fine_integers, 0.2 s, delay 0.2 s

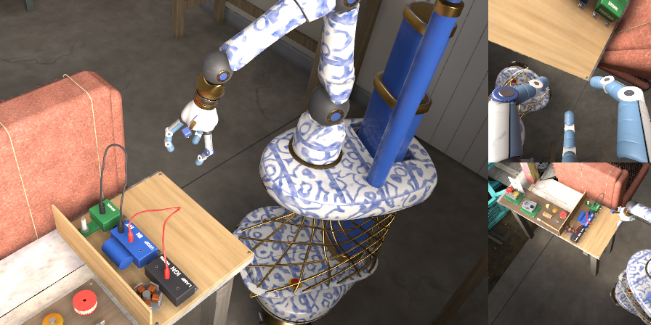R 447 23 876, 22 -1 -97, 37 -92 10, 73, tips 0 -45 147, 39 22 147, -39 22 147. Camera 704 959 1787, -29 -66 -70, -95 30 11
44731,2273,87565,30082,6005,3367,7338,0,-4458,14651,3866,2215,14683,-3907,2219,14655

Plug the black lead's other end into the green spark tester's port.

44766,2609,87981,30185,6053,3974,7325,0,-4418,14619,3860,2188,14685,-3894,2190,14708
